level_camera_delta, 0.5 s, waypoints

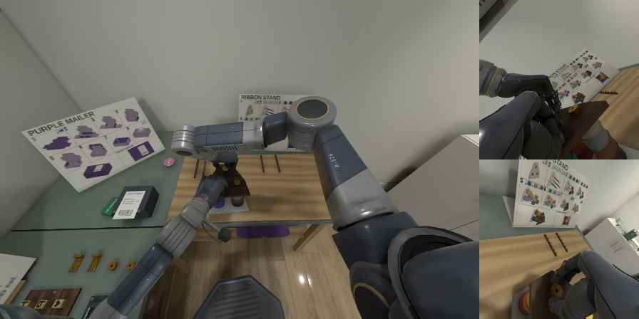R -54 477 399, 0 100 1, 81 -1 58, 19, tips 13 28 124, 24 62 126, 6 62 125, -10 43 56, -22 42 51. L -54 489 316, 21 81 55, -29 59 -75, 0, tips 21 -44 80, 17 -51 125, 6 -44 75, -10 -40 66, -23 -38 59. Base. Camera 642, 0 73 68, 100 0 0

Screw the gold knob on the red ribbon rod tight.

R500501501499423500514t500495500i500508500m500510500r500498505l500498505 L499514503497500502500t500500500i501504498m500500500r500500500l500500500 B500500500
